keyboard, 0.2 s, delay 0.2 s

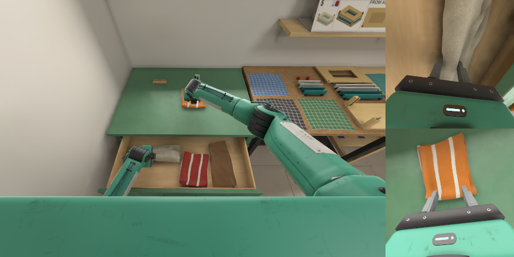R 8 663 675, 1 87 50, 100 0 -1, 60. L -242 813 358, 0 93 37, 1 -37 93, 37. Base. Head 0 55. Camera 1504, 0 82 57, 100 0 0

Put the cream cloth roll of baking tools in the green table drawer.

L> w4 x6
